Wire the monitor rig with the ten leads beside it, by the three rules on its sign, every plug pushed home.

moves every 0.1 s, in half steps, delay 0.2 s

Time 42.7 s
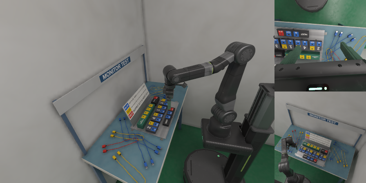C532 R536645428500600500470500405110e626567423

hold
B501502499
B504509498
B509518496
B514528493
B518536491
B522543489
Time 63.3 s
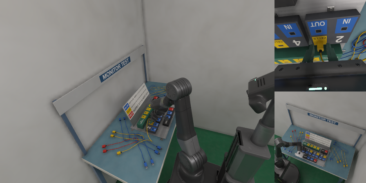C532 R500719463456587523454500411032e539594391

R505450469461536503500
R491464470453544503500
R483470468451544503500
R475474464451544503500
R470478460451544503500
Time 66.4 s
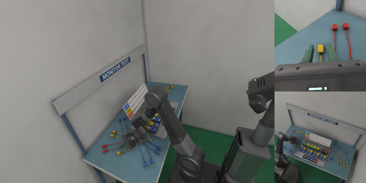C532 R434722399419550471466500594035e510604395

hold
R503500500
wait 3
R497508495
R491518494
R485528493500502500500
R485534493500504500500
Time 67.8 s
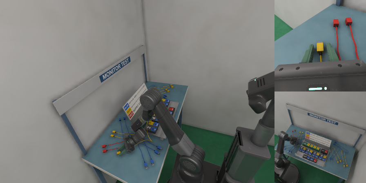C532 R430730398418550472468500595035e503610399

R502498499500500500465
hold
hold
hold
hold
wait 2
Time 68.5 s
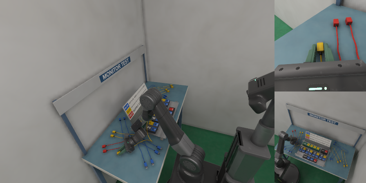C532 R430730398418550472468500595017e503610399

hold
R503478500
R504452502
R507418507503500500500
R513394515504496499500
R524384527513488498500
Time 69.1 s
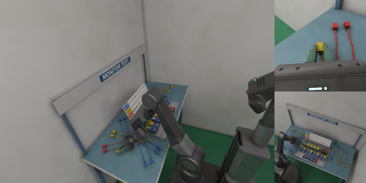C532 R431725398418550472468501595017e506607397

R534388542523480498500
R545402557533470499500
R556416569539462497500
R562436578544458496500
R567452585547458497500
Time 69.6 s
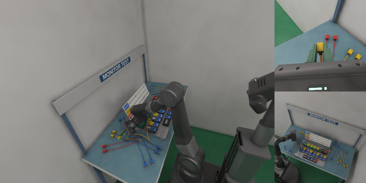C532 R439695409424557468452483586017e528594382

R568470589547456497500
R568482589547456497500
R565494589548456495500
R565500589548456495500
R564506587548454495500
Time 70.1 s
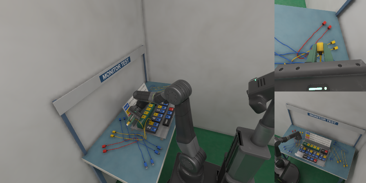C532 R457685432438572469424456548017e535592382

R563510586547454497500
R560516585547454497500
R556518583549456497500
R551518579549456497500
R547520574548456495500
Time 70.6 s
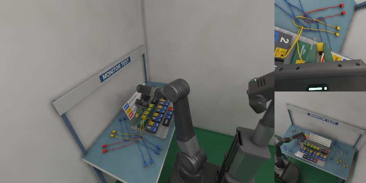C532 R472687453451584479414449499017e535594389

R543522572548456495500
R538520568548456495500
R534522562548456495500
R529522558547456497500
R524522554547458497500
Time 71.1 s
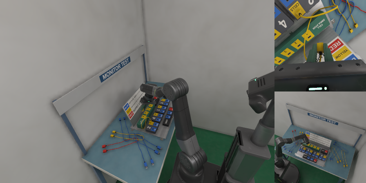C532 R484692473458591500424464445017e535596395

R521528551547460497500
R515544548538468498500
R511558546523478498500
R503558532512488499500
R498550514
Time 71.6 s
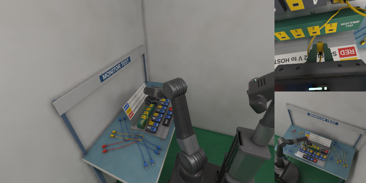C532 R490702490456588521452497412017e535598400

R498530501
R500514497
R500502497
R500500497
hold
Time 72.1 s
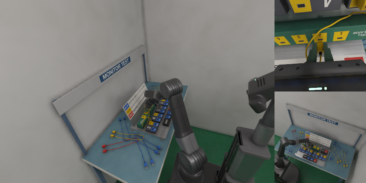C532 R490711493456587522455500411017e533602408

hold
hold
hold
R499496496
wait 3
R499502498
R499504498
R499508498
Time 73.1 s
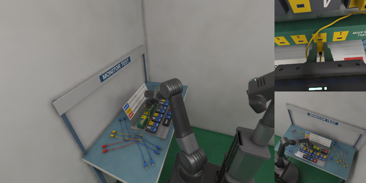C532 R490711493456587522455500411017e533602408

R500510497
R500514497
R499514498
hold
hold
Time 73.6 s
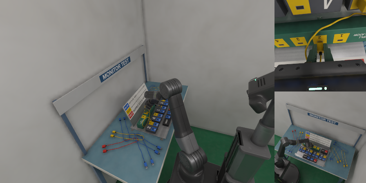C532 R490713493456587522455500411017e532603409

R499508498
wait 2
R499514498
R499520498
R499526498
R499530498
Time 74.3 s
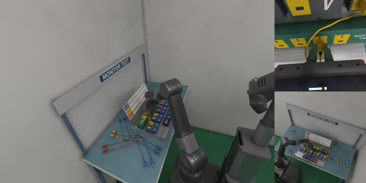C532 R490714493456587523455500411017e532603410

hold
hold
R499516498
R499508498
R499502498
R499498498499500498515
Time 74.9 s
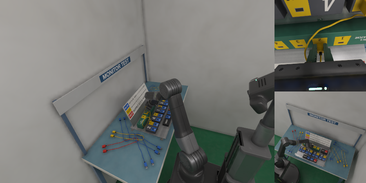C532 R490715493455586523455501411017e532604410

hold
R499496498
hold
hold
hold
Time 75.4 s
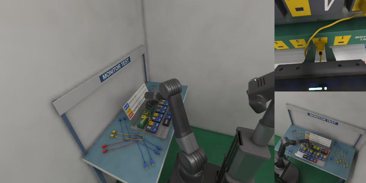C532 R490715493456587523455500411025e532603410

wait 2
R504492495
R510478493500500500503
R522452487
R533428481
R542408476
R543402475
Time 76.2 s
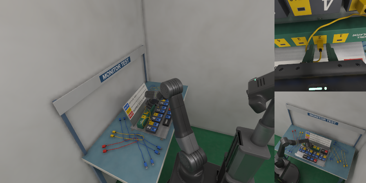C532 R492710492456587522455500411032e534601407

R544414476
R538436478
R527464483
R518484490
R508496494
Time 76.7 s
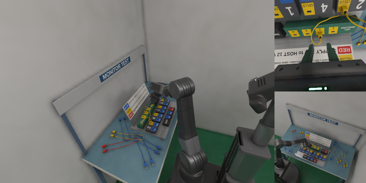C532 R503688486456587522455500411035e543594392

hold
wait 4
R499500498
hold
hold
hold
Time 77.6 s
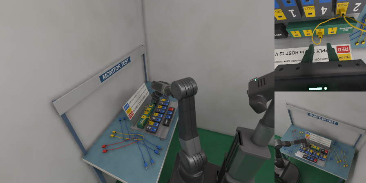C532 R505687485456587522455500411035e544593390

R500496500
R500486500e500486500
R500472497e500470500
R500458497e500458497
R500448497e502456496
R500448497e502456496
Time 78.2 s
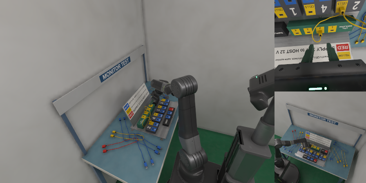C532 R505682485456587522455500411035e544590390

R500454497e500458497
R499458498e500460500
R499458498e500460500
R500460497e500458500
R500458497e500458500
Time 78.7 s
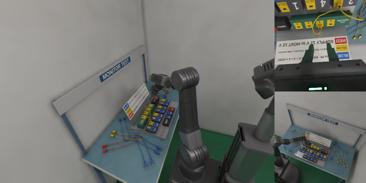C532 R505670485456587522455500411035e544579389

R500458497e500458500
R500458497e500458500
R500458497e500458500
R499464498e500460503
R499478498e498468504
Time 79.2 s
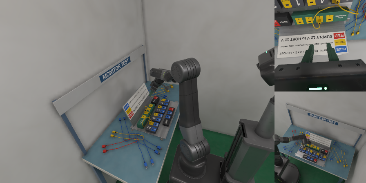C532 R505659485456587522455500411035e544568389

hold
hold
hold
hold
hold
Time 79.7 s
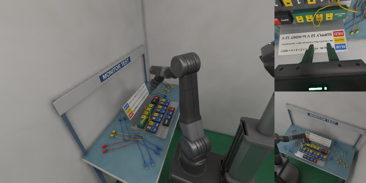C532 R505655485456587522455500411035e544561390

R499508478498500497500
R498522455494502492500
R496540422491502484500
R495558396487502478500
R496568383482504471500
R498570382479504466500
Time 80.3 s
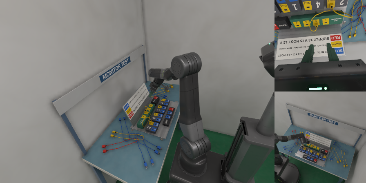C532 R505660477462590519454499411035e544560386

R500572382475504461500
R500574382472506456500
R502576384468506451500
R502576388466506448500
R505574396465506446500
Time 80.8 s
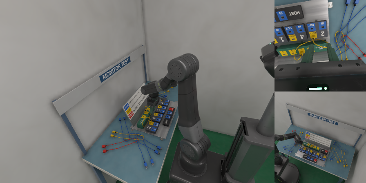C532 R505679446493600501450497413035e538560382

R505572403465508446500
R506570411464508445500
R505568421464508445500
R505570431464508445500
R505574438464508449500
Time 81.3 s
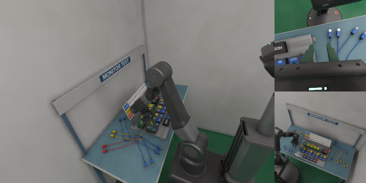C532 R506699419540586470443497418035e511572394

R504574453471506459500
R504566471480504472500
R504544485491502487500
R504524495
hold
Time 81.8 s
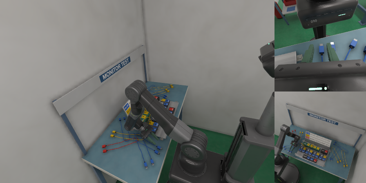C532 R506718405567552447438500421035e482601407

R500502500
R500500500500500500500
hold
R502500499
R507508495
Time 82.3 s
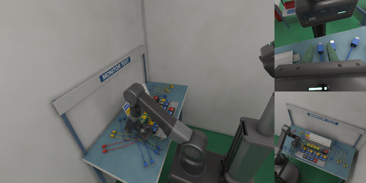C532 R507721405568550446438500422035e479604408

R511518492
R515530490
R515536490
R513530491
R507518493
